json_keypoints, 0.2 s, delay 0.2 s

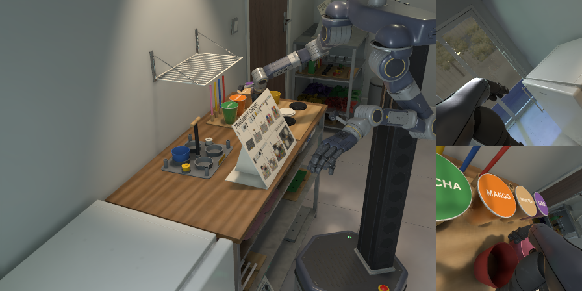R 313 -595 81, -21 -2 -98, 7 -100 0, 96, tips 15 -10 123, 24 104 125, 6 105 126, -10 40 66, -21 39 60. L 360 388 287, 43 25 -87, -75 -43 -50, 96, tips 15 12 123, 21 -106 124, 4 -106 125, -13 -107 122, -28 -104 102. Base. Camera 828 1459 1009, -12 -87 -48, -99 16 -5
{"right": {"points": [338.3, -592.7, 198.1, 309.2, -536.7, 80.7, 317.0, -652.4, 80.9], "thumb": [15.0, -10.4, 123.5], "index": [23.9, 103.9, 124.8], "middle": [6.5, 104.6, 125.6], "ring": [-9.9, 40.1, 66.0], "little": [-21.1, 38.7, 59.8]}, "left": {"points": [308.2, 357.8, 390.5, 316.6, 363.0, 257.5, 403.8, 412.8, 315.6], "thumb": [15.0, 12.0, 123.1], "index": [21.1, -105.7, 124.2], "middle": [4.0, -106.2, 125.3], "ring": [-12.5, -106.9, 121.5], "little": [-28.1, -104.4, 102.2]}, "base": [0.0, 0.0, 0.000]}

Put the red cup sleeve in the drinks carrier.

{"right": {"points": [334.9, -592.5, 175.9, 305.9, -536.6, 58.4, 313.8, -652.4, 58.8], "thumb": [15.0, -10.5, 123.5], "index": [23.9, 104.3, 125.4], "middle": [6.4, 104.7, 125.6], "ring": [-9.9, 40.2, 65.7], "little": [-21.3, 39.2, 59.5]}, "left": {"points": [308.2, 357.6, 390.6, 316.6, 362.6, 257.7, 403.8, 412.5, 315.7]}}
